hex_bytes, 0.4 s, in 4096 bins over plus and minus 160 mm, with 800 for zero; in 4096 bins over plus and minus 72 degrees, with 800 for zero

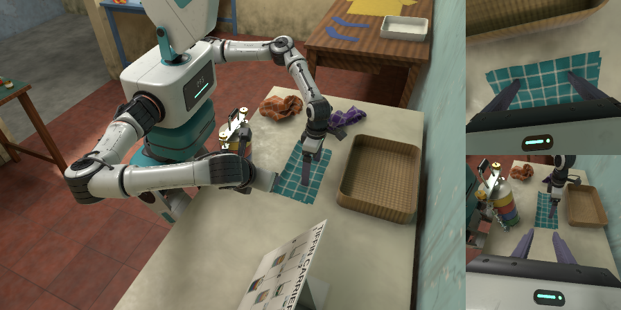R 49 626 611, 35 71 61, 87 0 -50, 50. L 232 841 844, 0 100 0, -47 0 -89, 128. Base. Camera 855, -4 66 75, 100 6 0

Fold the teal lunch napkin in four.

8008008008008008009BA7EB79F6EC800800800000800800800
